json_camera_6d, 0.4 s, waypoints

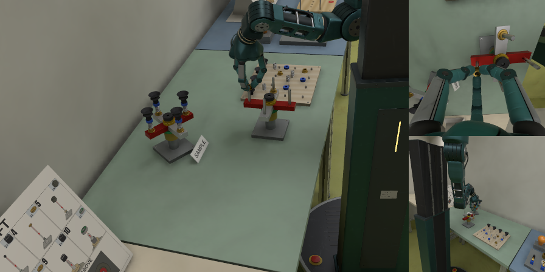R 132 -157 1399, 12 80 58, 59 42 -69, 12, tips 0 -13 152, 12 7 152, -14 8 152. Base. Camera 877, -12 -80 -59
{"arm": {"position": [0.132, -0.157, 1.399], "rotation": [0.800, -0.423, 0.426, 0.589, 0.417, -0.692], "gripper": 0.012, "thumb": [0.000, -0.013, 0.152], "index": [0.012, 0.007, 0.152], "middle": [-0.014, 0.008, 0.152]}, "base": [0.000, 0.000, 0.000]}

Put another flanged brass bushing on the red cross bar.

{"arm": {"position": [0.136, -0.137, 1.414], "rotation": [0.800, -0.423, 0.426, 0.589, 0.417, -0.692], "gripper": 0.000, "thumb": [0.000, -0.011, 0.150], "index": [0.008, 0.006, 0.150], "middle": [-0.010, 0.005, 0.150]}, "base": [0.000, 0.000, 0.000]}
